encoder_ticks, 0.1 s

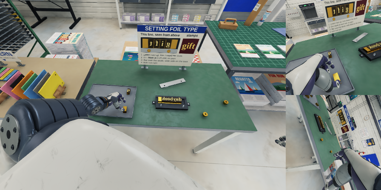R joints -5 55 15 124 75 -67 -47, 469 -340 209, 41 -12 -91, 48 87 10, 96, tips 15 -12 123, 21 106 124, 4 106 125, -13 107 122, -28 104 102. L joints -49 27 24 136 27 -48 52, 322 350 63, 26 -37 -89, -82 -57 0, 26, tips 15 -18 124, 15 -75 125, 6 -44 74, -10 -40 66, -21 -39 59. Torso joints 796. Base. Head 37 54. Camera 108 44 649, 47 36 -81, 60 -80 0
1987,2673,2220,3457,2896,1281,1516,96,15,-12,123,21,106,124,4,106,125,-13,107,122,-28,104,102,1493,2360,2320,3597,2361,1507,2637,26,15,-18,124,15,-75,125,6,-44,74,-10,-40,66,-21,-39,59,796,0,0,2048,2469,2660

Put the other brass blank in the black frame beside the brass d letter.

1986,2673,2220,3457,2895,1281,1516,96,15,-12,123,21,106,124,4,106,125,-13,107,122,-28,104,102,1495,2356,2312,3585,2355,1517,2633,26,15,-18,124,15,-75,125,6,-44,74,-10,-40,66,-21,-39,59,797,0,0,2048,2471,2658
